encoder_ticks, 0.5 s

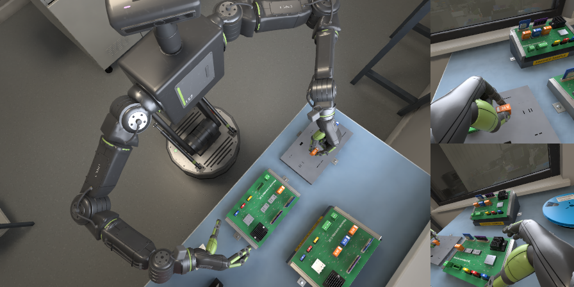R joints 27 69 -19 98 116 -49 21, 498 -281 104, -2 85 -53, 100 3 1, 96, tips 15 -12 123, 21 106 124, 4 106 125, -13 107 122, -28 104 102. L joints 86 53 -89 110 -120 51 -99, 533 123 57, 3 -47 -88, -100 -6 0, 0, tips 14 -37 124, 16 -58 125, 6 -44 64, -10 -41 57, -22 -41 52. Torso joints 336. Base. Camera 433 -226 842, -23 17 -96, 74 67 -6
2353,2829,1827,3163,3363,1486,2290,96,15,-12,123,21,106,124,4,106,125,-13,107,122,-28,104,102,3024,2646,1037,3303,683,2625,918,0,14,-37,124,16,-58,125,6,-44,64,-10,-41,57,-22,-41,52,336,0,0,2048

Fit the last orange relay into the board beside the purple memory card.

2353,2829,1827,3163,3363,1486,2290,96,15,-12,123,21,106,124,4,106,125,-13,107,122,-28,104,102,3065,2452,1066,3273,645,2753,1056,0,22,-77,101,24,-20,101,6,-45,63,-10,-44,56,-22,-42,51,336,0,0,2048
